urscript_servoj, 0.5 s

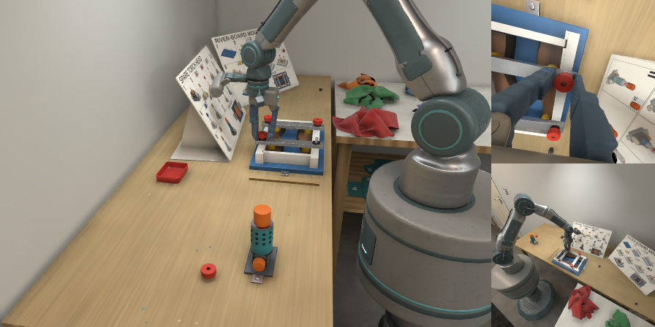R joints 36 34 105 0 41 61, 468 -312 79, 0 1 -100, 99 -12 0, 30. Torso joints 165. Base. Camera 355 831 598, 12 -87 -48, -99 -13 0
servoj([0.6216, 0.5938, 1.8300, 0.0067, 0.7196, 1.0680])
rq_move(169)
set_torso([0.165])
set_base([0.000, 0.000, 0.0000])

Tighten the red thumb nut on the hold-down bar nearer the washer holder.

servoj([0.6484, 0.5919, 1.8325, -0.0092, 0.7183, 2.2380])
rq_move(255)
set_base([0.000, 0.000, 0.0001])
